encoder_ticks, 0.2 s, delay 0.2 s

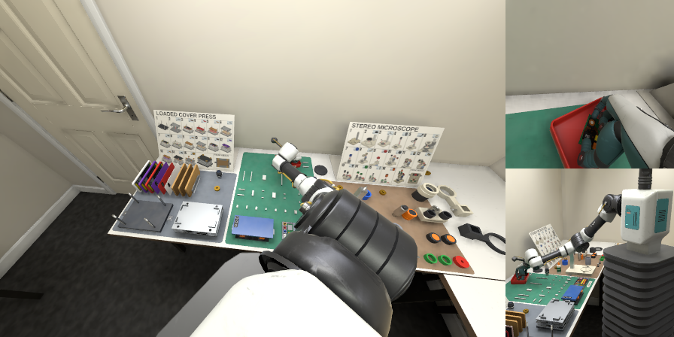R joints 8 41 54 5 -52 92, 366 -692 782, 21 0 -98, -4 -100 0, 25, tips 16 19 107, 16 74 108, 6 45 63, -10 43 56, -22 41 51. Torso joints 405. Base. Head -47 49. Camera 48 -63 1505, 45 -48 -76, -73 -69 0
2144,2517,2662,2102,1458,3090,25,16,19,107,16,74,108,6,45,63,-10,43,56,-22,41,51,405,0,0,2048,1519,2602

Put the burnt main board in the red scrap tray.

2145,2517,2662,2103,1456,3090,28,15,17,107,16,76,108,6,45,63,-11,42,56,-21,41,51,405,0,0,2048,1519,2602
